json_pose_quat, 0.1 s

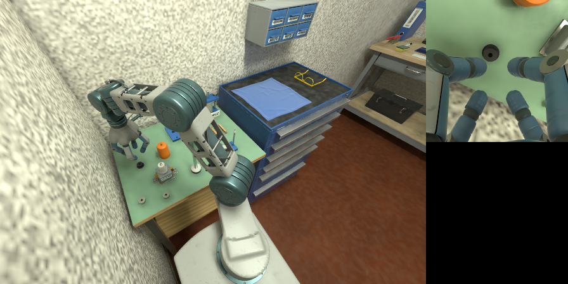R 568 210 968, 2 0 -100, -98 21 -2, 40, tips 0 -29 157, 30 0 157, 0 30 157, -30 0 158. Base. Camera 11 127 1533, 59 -31 -74, -46 -89 0
{"arm": {"position": [0.568, 0.210, 0.968], "rotation": [0.008, -0.630, 0.777, -0.006], "gripper": 0.040, "thumb": [0.000, -0.029, 0.157], "index": [0.030, 0.000, 0.157], "middle": [0.000, 0.030, 0.157], "ring": [-0.030, 0.000, 0.158]}, "base": [0.000, 0.000, 0.000]}

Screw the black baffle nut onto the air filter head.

{"arm": {"position": [0.578, 0.218, 0.932], "rotation": [0.001, -0.655, 0.755, 0.001], "gripper": 0.041, "index": [0.030, 0.000, 0.158], "ring": [-0.030, 0.000, 0.157]}, "base": [0.000, 0.000, -0.001]}
